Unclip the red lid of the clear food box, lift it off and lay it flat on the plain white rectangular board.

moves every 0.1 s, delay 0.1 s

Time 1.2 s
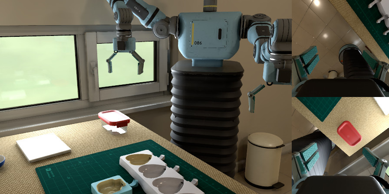C514 R478548537500600500403500525120e463457585 L592561438500600500403500525120e606522493

hold
R500498500 L500498500
R500492500e500492500 L500492500e500492500
R500485500e500484499 L500485500e500485500
R500478500e500478500 L500478500e500479500
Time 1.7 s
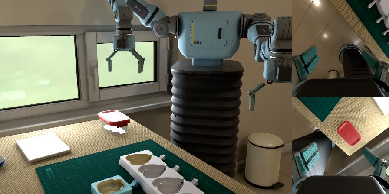C514 R478545537500600500403500525120e463456586 L592558437500600500403500525120e606520493

R500473501e502476502 L500473501e500476499
R501475501e501477502 L500475501e500477500
R500478500e500478500 L500477500e500478500
R500480500e500479499 L500480500e500479500
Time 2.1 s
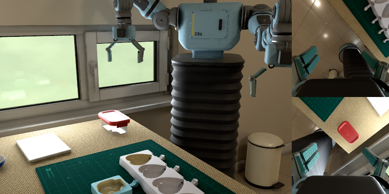C514 R478535537500600500403500525120e463446586 L592548438500600500403500525120e606511493

R500480500e500479499 L500480500e500479500
R500479500e500478500 L500479500e500479500
R500479500e500479500 L501479500e500479500
R500479500e500479500 L501479500e500479500
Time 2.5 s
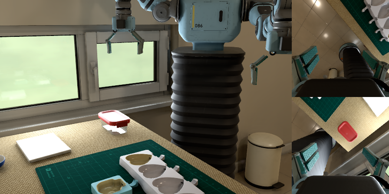C514 R478526537500600500403500525120e463437586 L592539437500600500403500525120e606502493

R501480501e499480499 L500481500e500480500
R500484500e498481498 L500484500e500482501
R500490500e497487497 L500490500e500488501
R500497500
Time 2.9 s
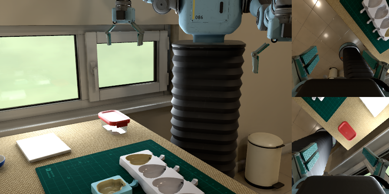C514 R478518537500600500403500525120e463429586 L592531438500600500403500525120e606493493

hold
hold
hold
hold
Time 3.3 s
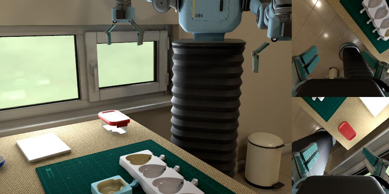C514 R478518537500600500403500525120e463427585 L592531437500600500403500525120e606492493

R500500499
R499504495498496498500
R498512489495491494500
R495522483492485491500
R491531479488481490500
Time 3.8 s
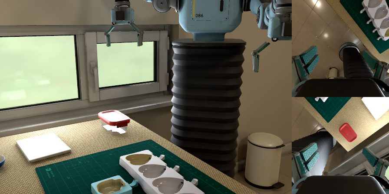C514 R478521535504600497402505519120e460431585 L592531437500600500403500525120e606492493

R486540480485479490500
R481550485482479492500
R477560493480479496500
R475566506481482500500e493570531
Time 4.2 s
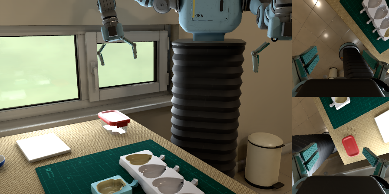C514 R472538527523596481403521487120e450453590 L592531437500600500403500525120e606492493

R474572520484484504500e502567537
R477572533487487508500e510559537
R482567541491489510500e515548535
R488554542495492510500e516533529
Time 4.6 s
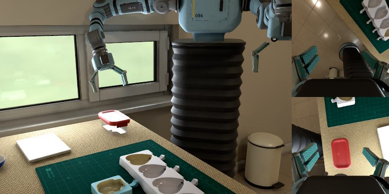C514 R462567535528589465410512459120e450482605 L592531437500600500403500525120e606492493

R493541537498494508500e513522522
R496526526500497506500
R498511512
hold
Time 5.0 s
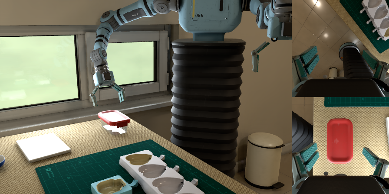C514 R459585550522590462414500450120e456494615 L592531438500600500403500525120e606492493

R500500500 L500500500
hold
R500500501
R499509501
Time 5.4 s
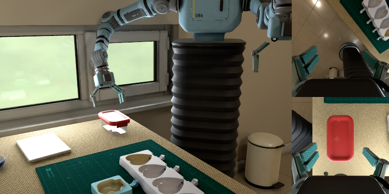C514 R459586550521590463413500450120e456494615 L592531437500600500403500525120e606492493

R499521502
R500526501
R500523501
R501516500
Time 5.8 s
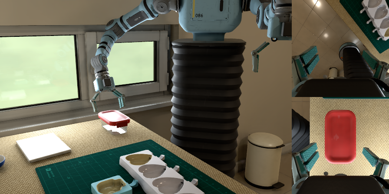C514 R459593551522590463414500450120e463505618 L592531438500600500403500525120e606492493

R501510500
R500505500
R500502501
hold
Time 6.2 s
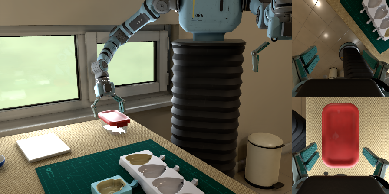C514 R459598551522590463413500450120e467512617 L592531437500600500403500525120e606492493

R500500500500500500460
R500500500500500500460
R500500500500500500460
R500499500500500500460
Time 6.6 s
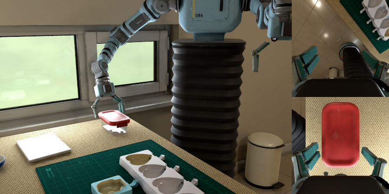C514 R459598551521590463413500450109e467512617 L592531438500600500403500525120e606492493

R500499500500500501490
R500499500500500501490
R500500500500500500490
hold
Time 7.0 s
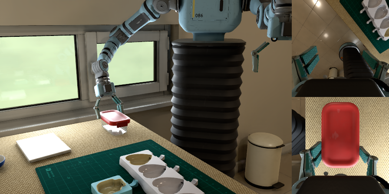C514 R459598551521591463413500450097e466512617 L592531438500600500403500525120e606492493

hold
hold
hold
R500493500
R500485500
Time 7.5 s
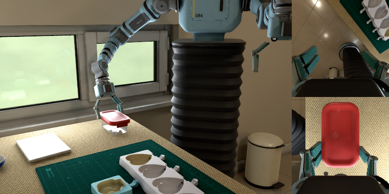C514 R459598551521591463413500450097e467512617 L592531438500600500403500525120e606492493

R500481500
R501481500
R501487500
R501495500
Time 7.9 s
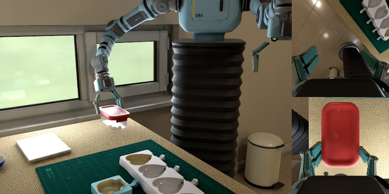C514 R459591551521591463413500450097e461503618 L592531438500600500403500525120e606492493

hold
hold
R500493490500504500500 L490503495497504504500
R500485479500509500500 L478505490494507507500
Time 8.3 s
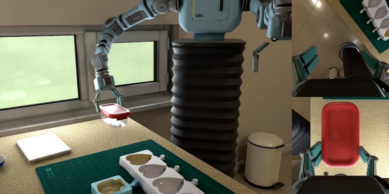C514 R459590551521591463413500450097e460501617 L592531438500600500403500525120e606492493

R499477467501513500500 L469507487492510510500
R498474461501516500500 L465507486491512512500
R497474459501518501500 L462508486490512513500
R497476461500519501500 L461506488489512513500
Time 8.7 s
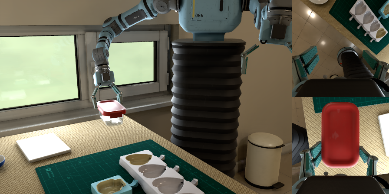C514 R458582539514592463406501466097e459501613 L580534433487599492408491538120e604492494

R497477464500520500500 L462505491489512513500
R497479466500520500500 L462504493489512514500
R497480467500519500500 L461504495490513514500
R497481467500519500500 L461503497489513514500
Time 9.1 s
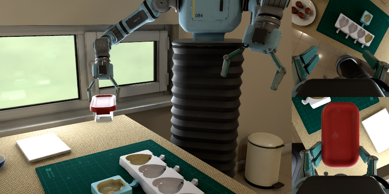C514 R456572523503593462400501494097e462512604 L564537429467593482419482556120e601495495

R498482467501519500500 L463502499489512514500
R498483468501519501500 L464502501490512514500
R499483470501519501500 L465502504490512513500
R500483470501519500500 L465502507490512513500
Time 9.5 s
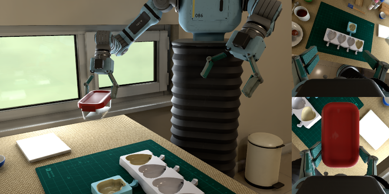C514 R455564510493593465402500522097e468523588 L548538429447582478435477572120e599498497

R502483470501519500500 L466501510490512514500
R503483470500519500500 L467501512490513514500
R504483471500519500500 L469501514489513514500
R506483471501519500500 L470502516490512514500
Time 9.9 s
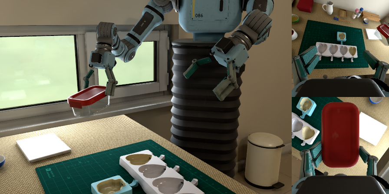C514 R455557497484594470413500549097e477527567 L534539433430568479454478586120e597503500

R508483472501518499500 L472502519490512513500
R511483472500518499500 L474502521490512513500
R513483473500518500500 L475502524490513513500
R516482473500518500500 L476503526491513514500
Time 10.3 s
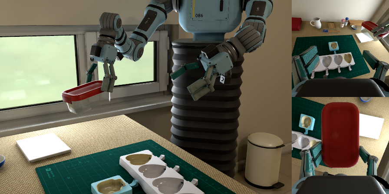C514 R457550485478595478430500571097e486523548 L522540440415551485473485595120e595508504

R518483474500518499500 L480504528491512513500
R521483474500518499500 L482505529491512513500
R524483476500518499500 L486504526492511511500
R527484477500518499500 L491504520494508508500
